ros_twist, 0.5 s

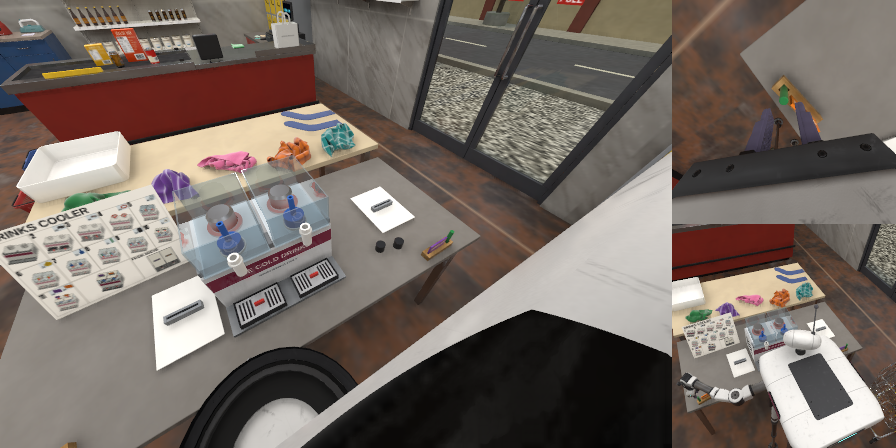R 483 620 132, 0 1 -100, 95 -33 0, 32. Base. Camera 238 -40 742, 58 -34 -74, -51 -86 0

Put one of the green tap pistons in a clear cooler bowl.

twist: {linear: {x: 0.000, y: 0.000, z: -0.014}, angular: {x: 0.00, y: 0.00, z: 0.01}}
gripper: {position: 0.032}
cmd_vel: {linear: {x: 0.000, y: 0.000}, angular: {z: 0.000}}
